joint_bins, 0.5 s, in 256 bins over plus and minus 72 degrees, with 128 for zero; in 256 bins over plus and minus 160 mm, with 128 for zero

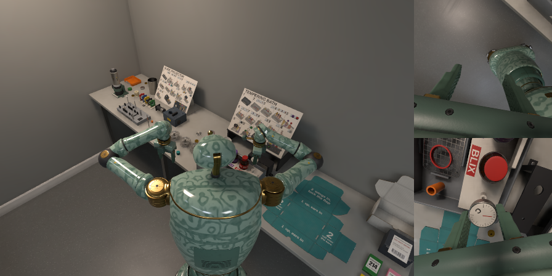R joints 96 58 -74 120 -129 123 124, 437 -250 974, 0 4 -100, 97 -26 -1, 42. L joints 109 60 -77 126 152 -129 -90, 399 249 1028, -1 -1 -100, -40 -92 1, 68. Torso joints 255. Base. Camera -565 47 2008, 76 -1 -65, -1 -100 0

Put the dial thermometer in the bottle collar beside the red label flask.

114 129 126 129 122 115 134 89 128 128 128 128 128 128 128 158 128 128 128 128
